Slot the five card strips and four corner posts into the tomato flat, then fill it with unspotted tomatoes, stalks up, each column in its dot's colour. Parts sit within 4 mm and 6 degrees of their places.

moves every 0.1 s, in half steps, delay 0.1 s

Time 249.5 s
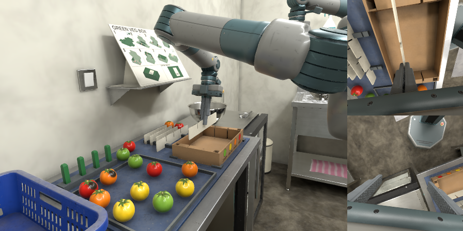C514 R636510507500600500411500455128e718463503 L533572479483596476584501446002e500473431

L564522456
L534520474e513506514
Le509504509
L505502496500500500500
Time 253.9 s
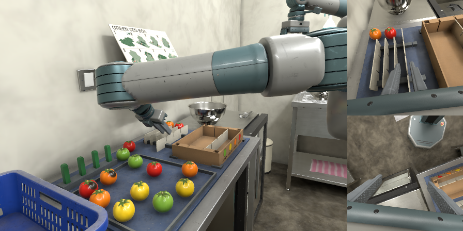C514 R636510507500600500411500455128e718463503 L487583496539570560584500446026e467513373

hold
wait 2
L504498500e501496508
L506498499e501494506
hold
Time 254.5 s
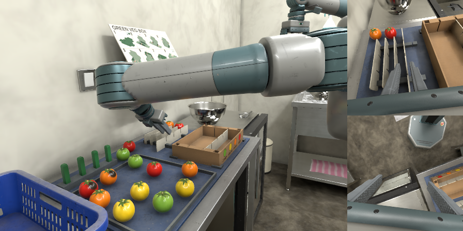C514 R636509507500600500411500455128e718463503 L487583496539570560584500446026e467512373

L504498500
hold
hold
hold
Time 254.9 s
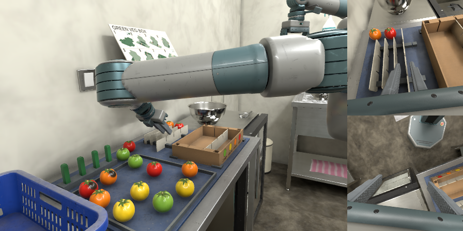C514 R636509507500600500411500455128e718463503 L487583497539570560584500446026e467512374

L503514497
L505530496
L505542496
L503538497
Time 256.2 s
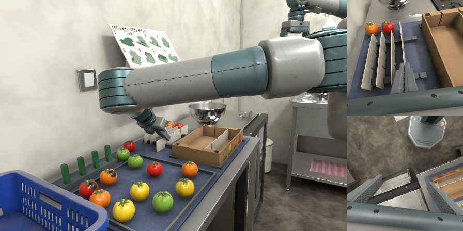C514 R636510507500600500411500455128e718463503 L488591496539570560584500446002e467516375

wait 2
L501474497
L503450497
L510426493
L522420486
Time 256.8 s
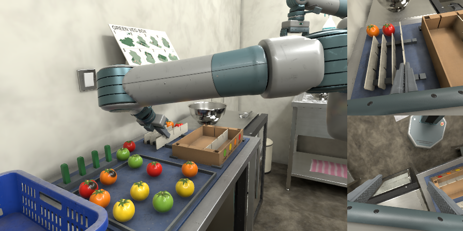C514 R635510507500600500411500455128e718463503 L488585496539570561584500446002e467513373

L551428466
L580440449e493454455
L604454433
L616466426
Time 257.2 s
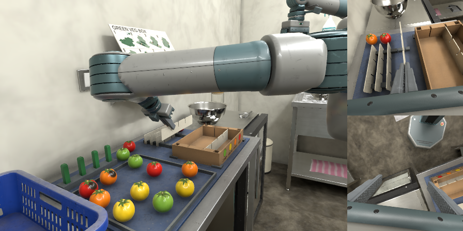C514 R636509507500600500411500455128e718463503 L499575489538570561585500447002e466505366

L619478424
L615488428
L595500442
L569510458
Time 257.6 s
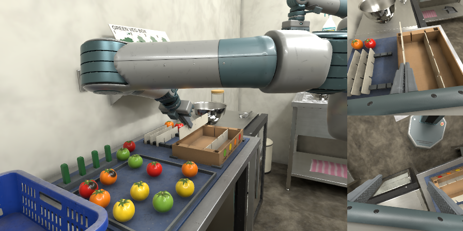C514 R636510507500600500411500455128e718463503 L517572477538570561584500446002e465502358

L539512476e500500500
Le499496503
L506500495500500500500
L502498499
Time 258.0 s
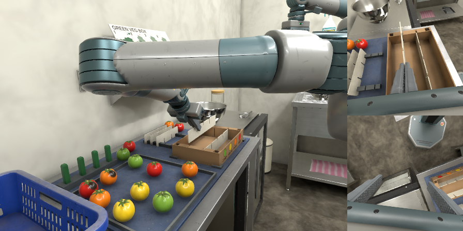C514 R636509507500600500411500455128e718463503 L522574474539569561584500446002e465502358

hold
L502500499
L503510501
L503524501
L503536501
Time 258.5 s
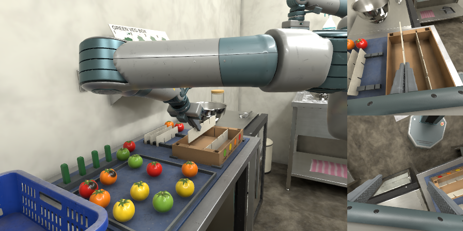C514 R636510507500600500411500455128e718463503 L522575474539570561584500446002e465502358

L502546499
L504556498
L501562497
L502558499
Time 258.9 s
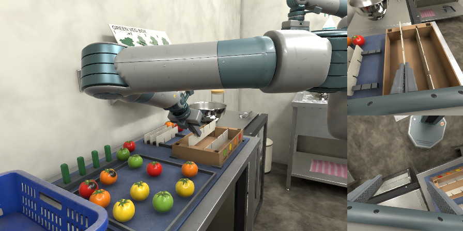C514 R636510507500600500411500455128e718463503 L522583475539569560584500446002e465506361

L502546499e500512520
L504526498e501506517
hold
L501502497
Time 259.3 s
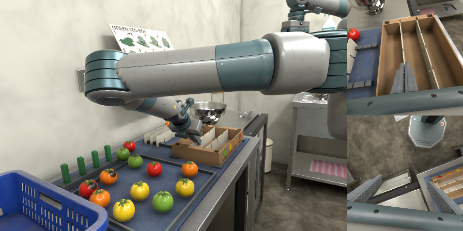C514 R636510507500600500411500455128e718463503 L522590475539569561584500446002e466508363

hold
hold
L501502497500500500524
hold
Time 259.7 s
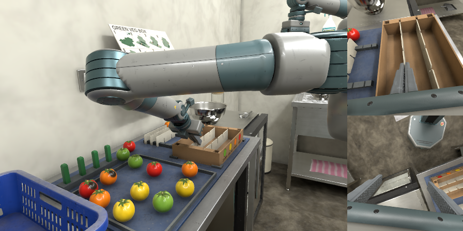C514 R636510507500600500411500455128e718463503 L522590475539569561584500446007e466508363

hold
hold
L504494498
L502478499
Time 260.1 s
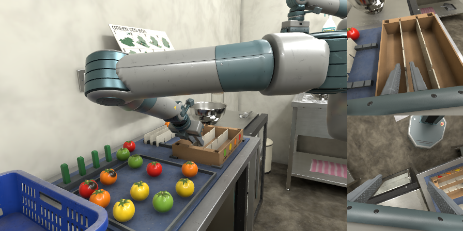C514 R636510507500600500411500455128e718463503 L522591475539569561584500446026e466508363

L502458499
L501436502502500499500
L501428506504500498500
L497438517509500496500
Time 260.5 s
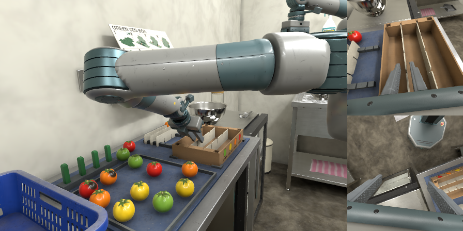C514 R636510507500600500411500455128e718463503 L522584475539569561584500446026e465505360

L491458528514500492500
L481480550516500491500
L471494572514500492500
L461504594510500493500e505532564
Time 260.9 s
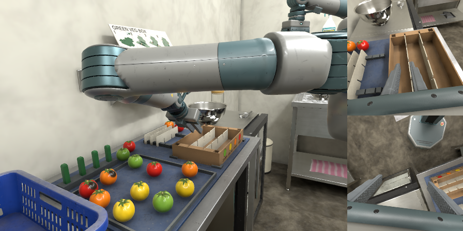C514 R636509507500600500411500455128e718463503 L520577481542563566584500446026e465507362

L456510607508500494500e509542577
L451512616507498497500
L450514617
L448512618504498500500
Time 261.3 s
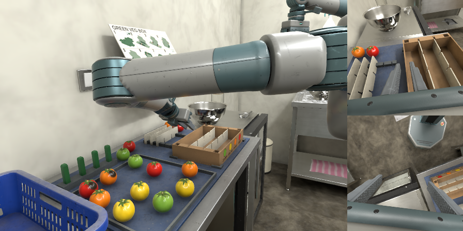C514 R636510507500600500411500455128e718462503 L512579499544559568584500446026e467514375

L449512615
L450512613504500498500
L454512606
L463510587
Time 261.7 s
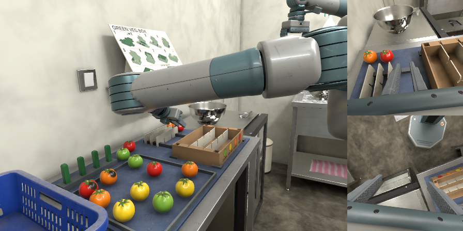C514 R636510507500600500411500455128e718462503 L503581519545557569584500446026e473523392

L474506564
L485500535
L493498514501498502500
L498498501
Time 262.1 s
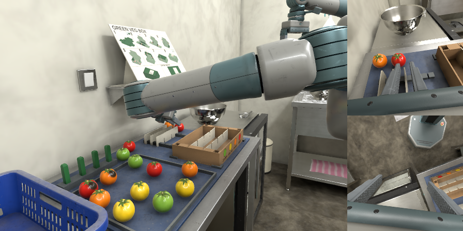C514 R636510507500600500411500455128e718462503 L499583530545557569584500446026e476526400

hold
hold
hold
hold
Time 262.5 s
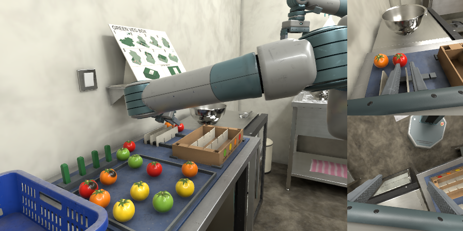C514 R636510507500600500411500455128e718462503 L498583530544557570584500446026e476526400

L501514497
L500530496
L500542496
L501540497502500499500
L502526499
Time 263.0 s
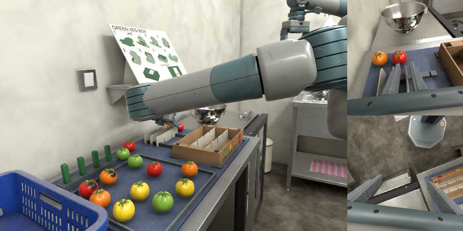C514 R636510507500600500411500455128e718462503 L498588530544557570584500446026e478530400

hold
L502500499
hold
L501498497500500500474
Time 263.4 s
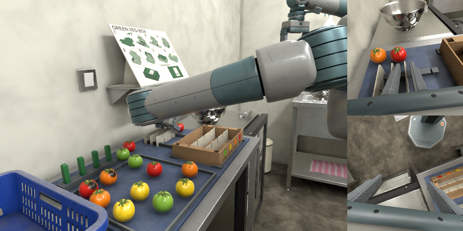C514 R636510507500600500411500455128e718462503 L498591530544556570584500446026e478532400

hold
hold
hold
hold
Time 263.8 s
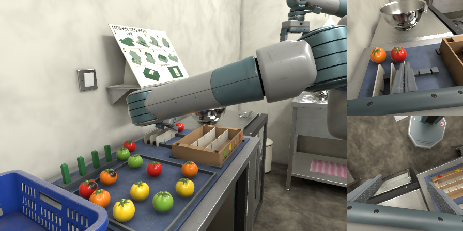C514 R636510507500600500411500455128e718462503 L498591530544556570584500446002e478532400

hold
L501478497
L503460497e492470501
L504448494e488464499
L510450489502502499500
L529452467505510496500
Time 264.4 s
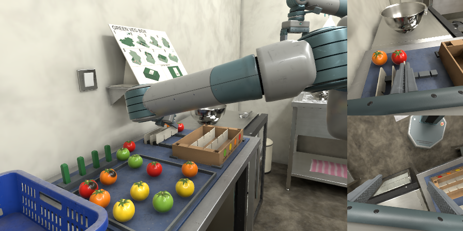C514 R636510507500600500411500455128e718463503 L498585530544556570584500446002e476526399

L550452447508516494500
L569452420510524493500
L584454403510532493500
L591458391506540493500
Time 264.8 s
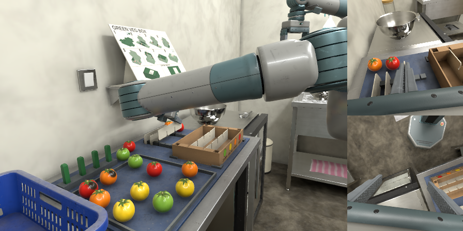C514 R636510507500600500411500455128e718463503 L507578521552552568579501439002e472526389

L596462387504546494500
L596468382501554497500e491496467
L594474378500560500500
L590484374497570503500
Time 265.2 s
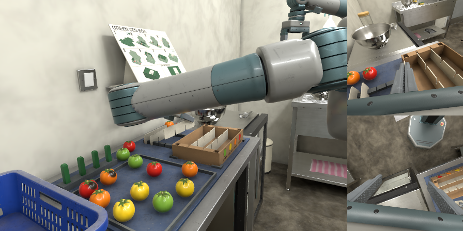C514 R636509507500600500411500455128e718463503 L522572502569549553561501421002e470525381

L585492372496578506500
L577500373497584508500
L567502380499586507500e515498557
L553506388499586507500e519494572
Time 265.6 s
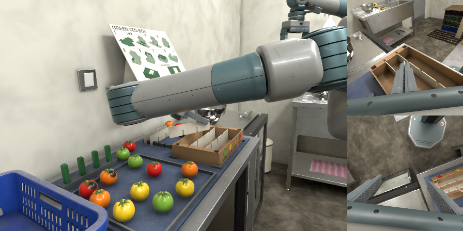C514 R636510507500600500411500455128e718463503 L536571480583552519521501402002e471525385

L543508395498586505500
L535508403500586504500
L528510411500582504500
L521508429502568504500
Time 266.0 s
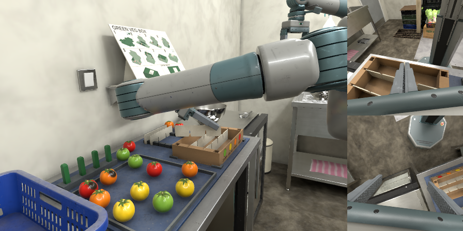C514 R636510507500600500411500455128e718463503 L543572463581555478473501404002e475525396

L514506448500550504500
L506502469501528502500
hold
L499500494500504500500
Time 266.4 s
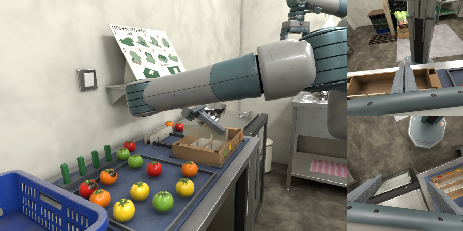C514 R636510507500600500411500455128e718463503 L545573455570556457447500415002e477525402

hold
hold
L503510497
L503522497
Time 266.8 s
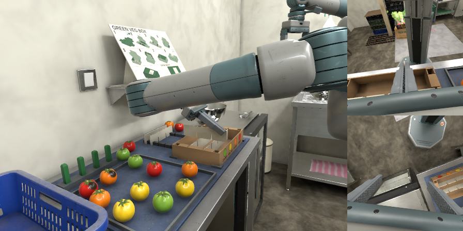C514 R636510507500600500411500455128e718463503 L545574455570556456446500416002e477525402

L503536497
L501544497e509518509
L499556498
L501564497
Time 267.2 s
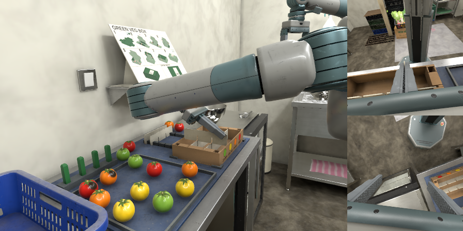C514 R636510507500600500411500455128e718463503 L545580455570556456446500416002e478528403

L503560497
L503548497
L500530496
L500514496
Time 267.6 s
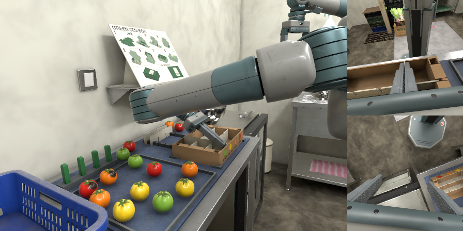C514 R636510507500600500411500455128e718463503 L545589455569557456446501416002e480532403

hold
hold
L503502497498500501524
hold
